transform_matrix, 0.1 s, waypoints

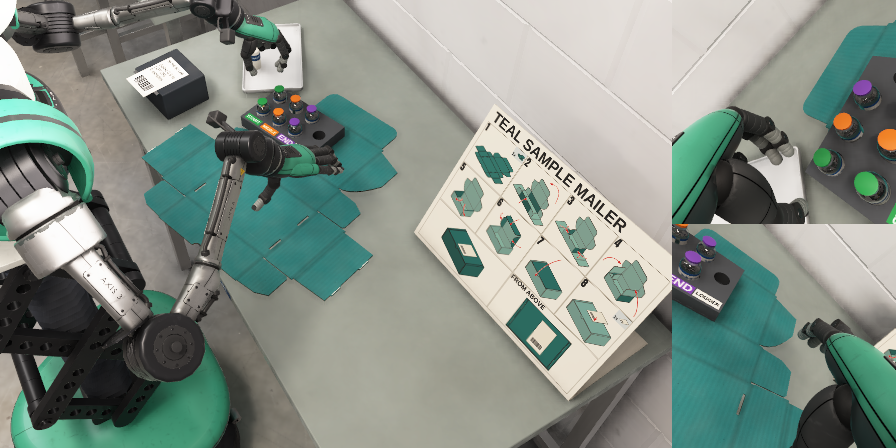R 437 -178 938, 0 0 -100, 98 18 0, 96, tips 15 -36 106, 21 130 107, 4 130 108, -12 131 104, -30 123 86. L 554 168 923, 0 1 -100, -98 19 0, 41, tips 15 -19 124, 24 -75 125, 7 -75 125, -10 -41 66, -21 -39 59. Base. Camera 81 -966 1947, 30 53 -79, 87 -50 -1
right matrix: -0.183 0.983 -0.002 0.437 0.983 0.183 0.002 -0.178 0.003 -0.002 -1.000 0.938; gripper: 0.096; thumb: 0.015 -0.036 0.106; index: 0.021 0.130 0.107; middle: 0.004 0.130 0.108; ring: -0.012 0.131 0.104; little: -0.030 0.123 0.086
left matrix: -0.189 -0.982 0.004 0.554 -0.982 0.189 0.007 0.168 -0.008 -0.003 -1.000 0.923; gripper: 0.041; thumb: 0.015 -0.019 0.124; index: 0.024 -0.075 0.125; middle: 0.007 -0.075 0.125; ring: -0.010 -0.041 0.066; little: -0.021 -0.039 0.059
base: 0.000 0.000 0.000

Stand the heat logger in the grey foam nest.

right matrix: -0.187 0.982 0.002 0.438 0.982 0.187 0.003 -0.178 0.002 0.003 -1.000 0.939; thumb: 0.016 -0.036 0.106; index: 0.021 0.131 0.106; middle: 0.004 0.131 0.108; ring: -0.012 0.130 0.105; little: -0.031 0.125 0.083
left matrix: -0.188 -0.982 0.004 0.574 -0.982 0.188 0.008 0.268 -0.009 -0.003 -1.000 0.917; gripper: 0.042; little: -0.022 -0.039 0.059
